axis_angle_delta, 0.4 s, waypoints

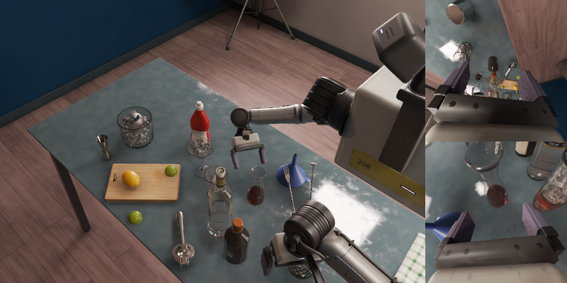R 55 -462 116, 43 69 -59, 85 -53 0, 94. L 443 -43 431, 1 -11 -99, 80 -60 8, 94. Base. Camera 875 146 1277, -50 -49 -72, -70 72 0

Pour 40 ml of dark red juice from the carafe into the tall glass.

right position: 0.0 0.2 -0.4; rotation: -0.41 0.90 -0.13 0.3
left position: 0.0 0.0 0.0
base: 0.0 0.0 0.0
